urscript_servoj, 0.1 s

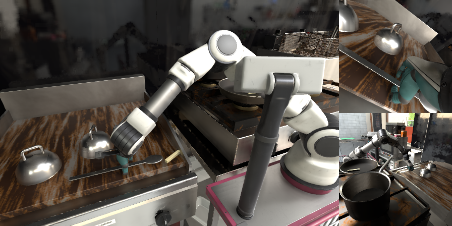R joints -47 51 44 92 -80 71 127, 538 509 -4, 0 3 -100, 100 -4 0, 15, tips 17 26 107, 17 68 108, 7 43 74, -10 40 66. Camera -6 533 497, 83 -32 -46, -36 -93 -1
servoj([-0.8226, 0.8918, 0.7701, 1.6114, -1.3924, 1.2337, 2.2215])
rq_move(216)
set_thumb([0.017, 0.026, 0.107])
set_index([0.017, 0.068, 0.108])
set_middle([0.007, 0.043, 0.074])
set_ring([-0.010, 0.040, 0.066])

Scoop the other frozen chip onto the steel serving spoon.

rq_move(235)
set_thumb([0.017, 0.031, 0.107])
set_index([0.017, 0.063, 0.108])
